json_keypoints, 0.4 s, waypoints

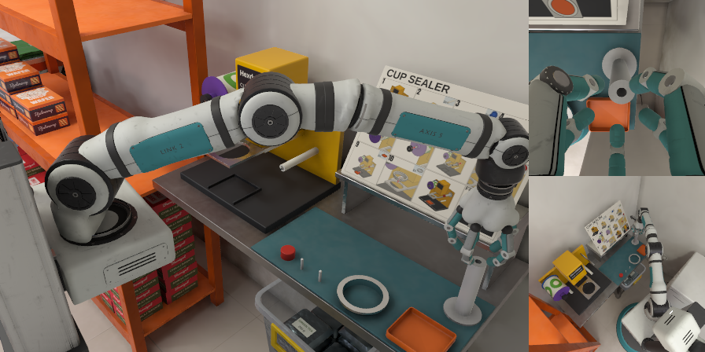R 671 -440 991, 10 1 -99, -72 -69 -8, 52, tips 0 -34 146, 32 -10 146, 20 27 146, -20 28 146, -33 -10 147. Base. Camera -99 -768 1619, 50 68 -53, 81 -59 0
{"arm": {"points": [659.3, -441.4, 1110.0, 697.1, -415.0, 993.5, 645.6, -464.7, 987.7], "thumb": [0.0, -34.2, 146.4], "index": [32.5, -10.3, 146.4], "middle": [19.6, 27.4, 146.3], "ring": [-19.6, 27.6, 146.5], "little": [-32.7, -10.4, 146.9]}, "base": [0.0, 0.0, 0.000]}

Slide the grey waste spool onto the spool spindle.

{"arm": {"points": [656.3, -442.3, 1111.7, 694.5, -415.7, 995.4, 642.9, -465.6, 989.3], "thumb": [0.0, -34.4, 146.4], "index": [32.5, -10.5, 146.1], "middle": [20.5, 27.3, 146.1], "ring": [-20.4, 27.4, 146.2], "little": [-32.7, -10.9, 146.2]}, "base": [9.3, 1.9, 0.000]}
